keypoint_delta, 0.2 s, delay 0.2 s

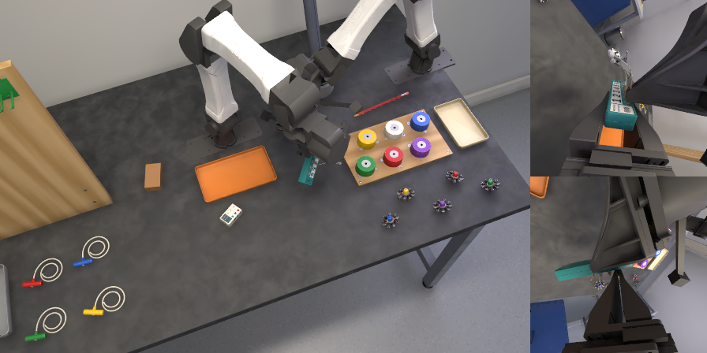R 69 901 597, 47 84 26, 35 -45 82, 4. L 55 934 590, -19 38 -91, -59 -78 -20, 29. Camera 1863, -5 87 50, 100 6 0

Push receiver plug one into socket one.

R500500500497505491503496508 L500500500505506502493491497
